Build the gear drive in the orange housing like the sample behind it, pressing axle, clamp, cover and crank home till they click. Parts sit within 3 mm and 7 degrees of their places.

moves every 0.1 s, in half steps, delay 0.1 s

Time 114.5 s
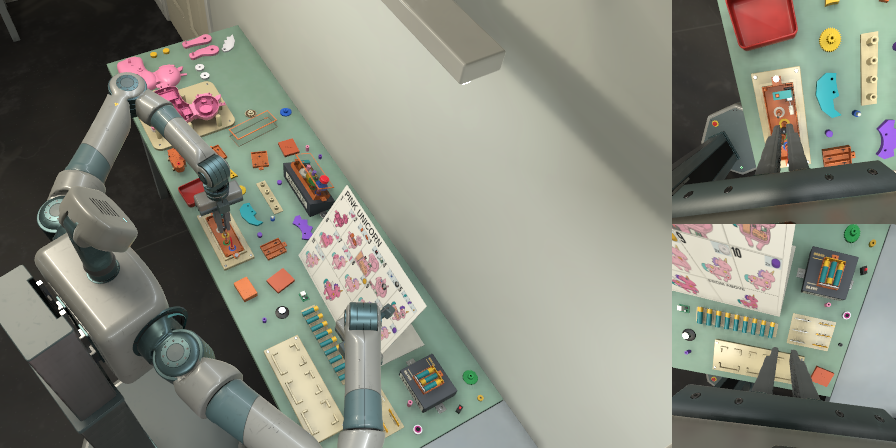C555 R525866403500600500553500415022e515812319 L430893524500600500588500548011e366810577

L498514500
L498514500
L498512500
L498512500
L498512500
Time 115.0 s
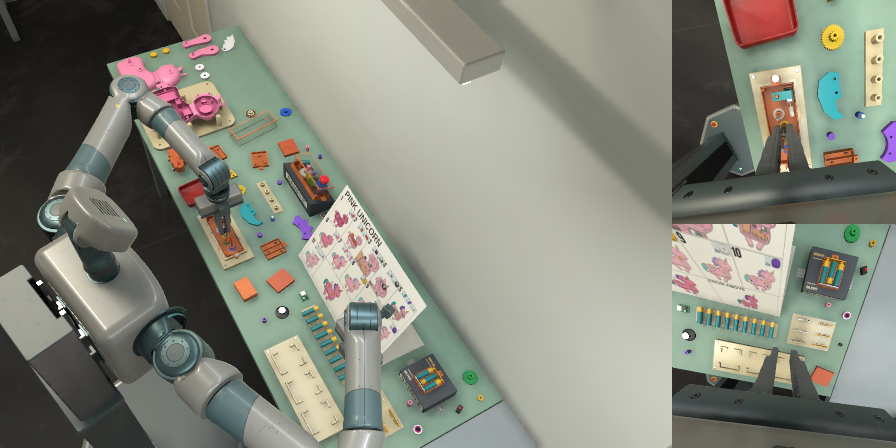C555 R525866403500600500553500415022e515812319 L430896524500600500588500548011e366811577

L498514500
L498512500
L498510500
hold
hold
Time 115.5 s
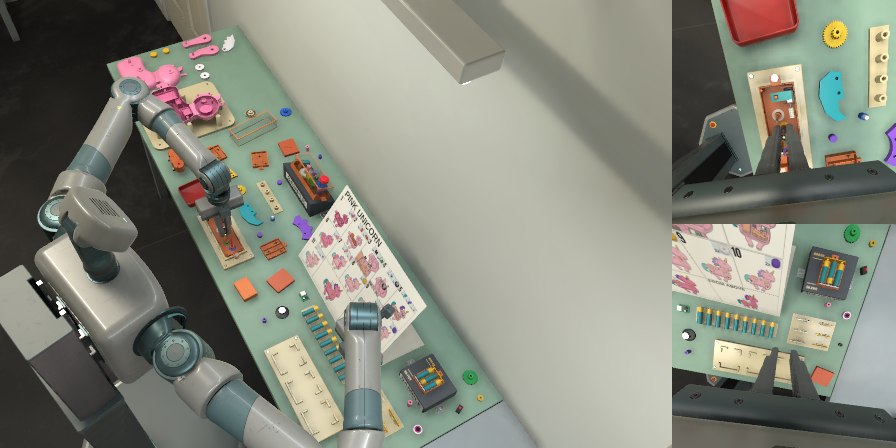C555 R525866403500600500553500415022e515812319 L430899524500600500588500548011e366813577

hold
L496500498500500500510
hold
L496496498
L498480500
